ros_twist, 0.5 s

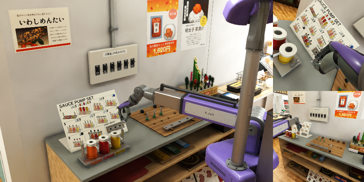R 628 450 163, 0 0 -100, 79 61 0, 12, tips 15 34 122, 23 62 123, 5 61 123, -8 28 65, -17 31 57. Base. Camera -790 948 925, 86 -35 -36, -38 -92 0

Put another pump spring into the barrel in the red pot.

twist: {linear: {x: -0.114, y: 0.205, z: 0.022}, angular: {x: 0.00, y: 0.00, z: 0.31}}
gripper: {position: 0.000}
thumb: {thumb_x: 0.000, thumb_y: 0.000, thumb_z: 0.000}
index: {index_x: 0.000, index_y: 0.000, index_z: 0.000}
middle: {middle_x: 0.000, middle_y: 0.000, middle_z: 0.000}
ring: {ring_x: 0.000, ring_y: 0.000, ring_z: 0.000}
little: {little_x: 0.000, little_y: 0.000, little_z: 0.000}
cmd_vel: {linear: {x: 0.000, y: 0.000}, angular: {z: 0.000}}
